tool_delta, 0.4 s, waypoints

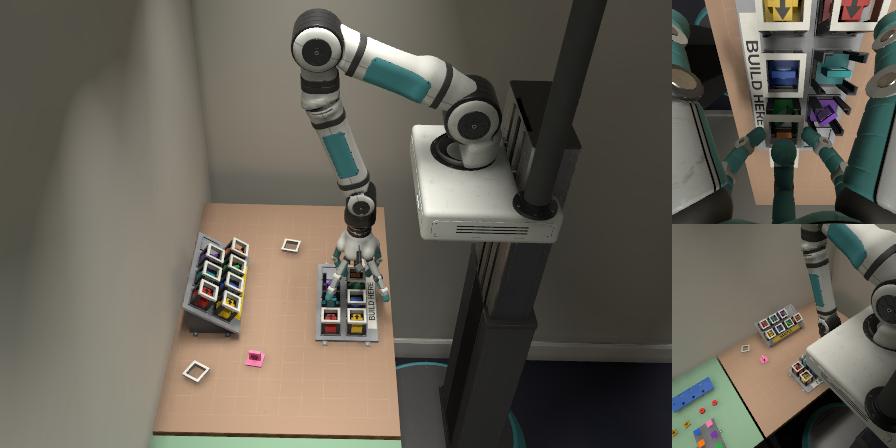R 88 1288 1302, 0 100 1, -58 0 81, 96, tips 0 -119 127, 111 -36 129, 18 23 148, 12 -17 93, -29 -10 148. Base. Camera 2219, 2 65 76, 100 -3 0

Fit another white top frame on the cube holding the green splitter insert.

R500500511500500500485t500500500m490492495r500500500l510506496 B500500500
